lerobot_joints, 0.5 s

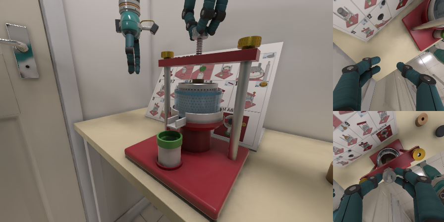R joints 139 15 -66 65 104 -105 -151, 435 157 265, 0 -1 -100, -57 -82 1, 24, tips 0 -21 145, 12 21 147, -12 20 147. L joints 108 99 -64 105 -73 99 -104, 465 385 201, -1 0 -100, -75 -66 1, 35, tips 0 27 146, 12 -26 147, -12 -26 147. Torso joints 364. Base. Head 34 15. Camera 169 53 175, 80 55 -26, 56 -83 0
{"right_j1.pos": 139.0, "right_j2.pos": 15.3, "right_j3.pos": -65.6, "right_j4.pos": 65.1, "right_j5.pos": 104.0, "right_j6.pos": -105.0, "right_j7.pos": -151.3, "right_grip.pos": 19, "right_thumb_x.pos": 0.0, "right_thumb_y.pos": -20.5, "right_thumb_z.pos": 145.4, "right_index_x.pos": 11.5, "right_index_y.pos": 20.9, "right_index_z.pos": 147.3, "right_middle_x.pos": -11.5, "right_middle_y.pos": 20.4, "right_middle_z.pos": 147.1, "left_j1.pos": 108.1, "left_j2.pos": 98.8, "left_j3.pos": -63.8, "left_j4.pos": 104.6, "left_j5.pos": -73.3, "left_j6.pos": 99.3, "left_j7.pos": -104.2, "left_grip.pos": 28, "left_thumb_x.pos": 0.0, "left_thumb_y.pos": 26.8, "left_thumb_z.pos": 145.6, "left_index_x.pos": 11.5, "left_index_y.pos": -25.7, "left_index_z.pos": 146.8, "left_middle_x.pos": -11.5, "left_middle_y.pos": -25.8, "left_middle_z.pos": 147.0, "t1.pos": 364.1, "forward.pos": 0.0, "left.pos": 0.0, "turn_left.pos": 0.0, "pan.pos": 34.4, "tilt.pos": 15.0}

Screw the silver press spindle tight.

{"right_j1.pos": 141.8, "right_j2.pos": 16.7, "right_j3.pos": -70.8, "right_j4.pos": 65.1, "right_j5.pos": 108.6, "right_j6.pos": -101.8, "right_j7.pos": -96.8, "right_grip.pos": 5, "right_thumb_x.pos": 0.0, "right_thumb_y.pos": -8.0, "right_thumb_z.pos": 140.4, "right_index_x.pos": 11.5, "right_index_y.pos": 8.7, "right_index_z.pos": 143.2, "right_middle_x.pos": -11.5, "right_middle_y.pos": 8.5, "right_middle_z.pos": 142.2, "left_j1.pos": 108.3, "left_j2.pos": 98.8, "left_j3.pos": -63.7, "left_j4.pos": 104.5, "left_j5.pos": -73.3, "left_j6.pos": 99.6, "left_j7.pos": -104.2, "left_grip.pos": 28, "left_thumb_x.pos": 0.0, "left_thumb_y.pos": 27.2, "left_thumb_z.pos": 145.2, "left_index_x.pos": 11.5, "left_index_y.pos": -25.7, "left_index_z.pos": 146.8, "left_middle_x.pos": -11.5, "left_middle_y.pos": -26.6, "left_middle_z.pos": 146.2, "t1.pos": 362.5, "forward.pos": 0.0, "left.pos": 0.0, "turn_left.pos": 0.0, "pan.pos": 34.2, "tilt.pos": 15.0}
